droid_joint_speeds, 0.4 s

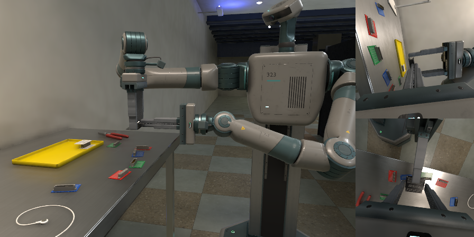R joints 81 76 -61 111 95 -109 115, 483 -494 120, 0 0 -100, 98 18 0, 68. L joints 53 -13 -75 89 23 -21 -64, 477 -466 124, 17 -98 0, 0 0 100, 0. Torso joints 611. Camera 1214 -126 274, -94 -29 -17, -29 96 0

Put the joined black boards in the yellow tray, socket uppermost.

[0.00, 0.00, 0.00, 0.00, 0.00, 0.00, 0.02, 0.61, 0.00, 0.00, 0.00, 0.00, 0.00, 0.00, 0.00, 1.00, 0.000]
